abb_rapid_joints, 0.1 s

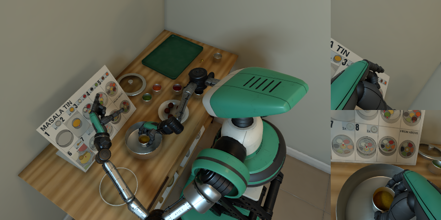R joints 90 9 -86 113 32 -97 127, 457 141 34, 17 42 -89, 93 -37 0, 34, tips 15 14 124, 15 81 125, 6 45 63, -10 43 56, -22 42 51. L joints 43 50 -15 103 133 -29 8, 598 166 260, 8 -100 2, -92 -8 -37, 72, tips 15 12 123, 15 -106 124, 6 -44 75, -10 -40 66, -21 -39 60. Torso joints 154. Base. Camera 103 533 999, 30 -50 -81, -86 -51 0
T_ROB_R: MoveAbsJ [89.6,9.4,-86.3,112.9,32.2,-96.8,127.4], vmax, fine, tool0;
T_ROB_R: g_MoveTo 34.2;
T_ROB_R: Set_thumb [15.4,13.6,124.5];
T_ROB_R: Set_index [15.3,80.7,125.4];
T_ROB_R: Set_middle [6.0,44.9,62.9];
T_ROB_R: Set_ring [-9.8,42.6,56.0];
T_ROB_R: Set_little [-22.0,42.1,50.8];
T_ROB_L: MoveAbsJ [42.9,50.0,-15.2,102.7,132.8,-29.3,7.5], vmax, fine, tool0;
T_ROB_L: g_MoveTo 71.9;
T_ROB_L: Set_thumb [15.1,12.3,123.0];
T_ROB_L: Set_index [15.4,-105.5,123.8];
T_ROB_L: Set_middle [6.0,-43.7,74.6];
T_ROB_L: Set_ring [-10.1,-40.2,66.3];
T_ROB_L: Set_little [-21.4,-38.7,59.9];
Set_torso [154.2];
Set_base [0.0,0.0,0.0];

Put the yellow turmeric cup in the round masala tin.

T_ROB_R: MoveAbsJ [89.6,9.3,-86.4,112.8,32.2,-96.9,127.4], vmax, fine, tool0;
T_ROB_R: g_MoveTo 37.0;
T_ROB_R: Set_thumb [15.4,11.6,124.5];
T_ROB_R: Set_index [15.3,82.7,125.4];
T_ROB_R: Set_ring [-9.9,41.4,55.9];
T_ROB_R: Set_little [-21.6,42.1,50.7];
T_ROB_L: MoveAbsJ [42.9,50.0,-15.2,102.8,132.8,-29.2,7.5], vmax, fine, tool0;
T_ROB_L: g_MoveTo 71.4;
T_ROB_L: Set_thumb [15.0,12.0,123.1];
T_ROB_L: Set_index [15.7,-105.6,124.2];
T_ROB_L: Set_middle [5.9,-42.8,75.1];
T_ROB_L: Set_ring [-10.2,-40.2,66.5];
T_ROB_L: Set_little [-20.6,-38.6,60.0];
